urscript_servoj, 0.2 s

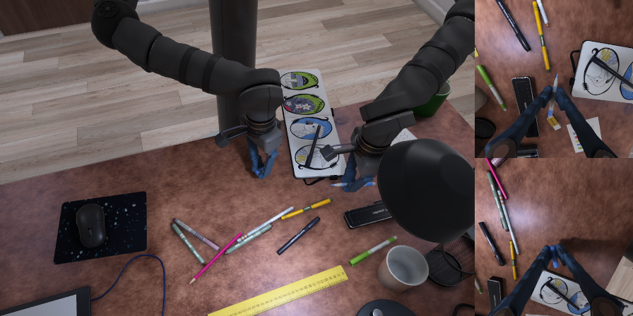R joints 72 -4 -93 71 99 -95 153, 502 146 53, 6 6 -100, -72 -68 -9, 10. L joints 78 58 -99 94 108 -86 -17, 511 363 54, -3 -1 -100, -98 -18 3, 8. Camera 979 165 772, -57 -9 -82, -15 99 -1
servoj([1.2515, -0.0747, -1.6188, 1.2475, 1.7215, -1.6513, 2.6654]) # right
rq_move(234) # right
servoj([1.3589, 1.0129, -1.7316, 1.6459, 1.8923, -1.4959, -0.3004]) # left
rq_move(238) # left

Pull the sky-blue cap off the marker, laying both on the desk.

servoj([1.2261, -0.0910, -1.6461, 1.2042, 1.7710, -1.6933, 2.6614]) # right
rq_move(255) # right
servoj([1.3034, 1.0295, -1.7237, 1.6538, 1.7957, -1.4203, -0.4035]) # left
rq_move(247) # left
